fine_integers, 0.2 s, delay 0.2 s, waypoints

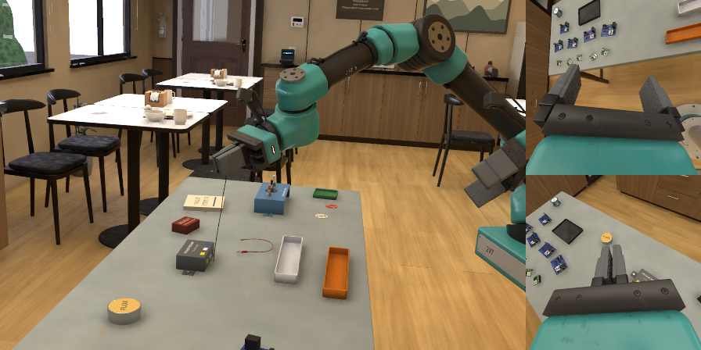R 861 42 236, 84 42 -36, 46 -89 4, 4. L 487 306 271, 82 -1 -57, -37 -77 -52, 94. Camera 972 1107 499, -17 -95 -25, -99 16 5
86053,4155,23593,-23349,-6057,-16221,368,48737,30566,27101,-23880,8655,-12534,9400

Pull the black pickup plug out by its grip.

79015,-1550,23345,-22669,-8916,-14145,35,48727,30570,27096,-23877,8647,-12526,9400
